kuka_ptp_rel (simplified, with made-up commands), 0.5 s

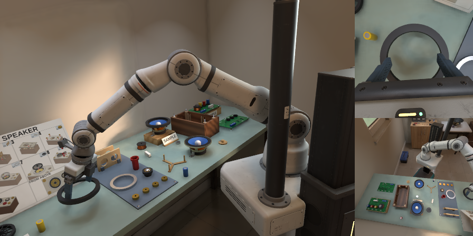R joints -77 52 73 -13 37 -147, 258 707 899, 21 27 -94, 79 -61 0, 96. Torso joints 501. Base. Camera -571 571 1394, 90 -27 -33, -31 -95 -8

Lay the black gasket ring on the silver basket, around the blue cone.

PTP_REL {A1 2.09, A2 -5.43, A3 9.10, A4 -1.31, A5 -3.44, A6 1.80}
GRIP(98.5)
